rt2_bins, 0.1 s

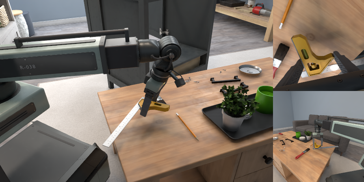R 343 -427 498, -1 29 -96, -100 -2 1, 83. Camera -276 -731 994, 74 42 -52, 47 -88 -5

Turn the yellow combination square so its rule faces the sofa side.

0 129 132 128 128 128 140 87
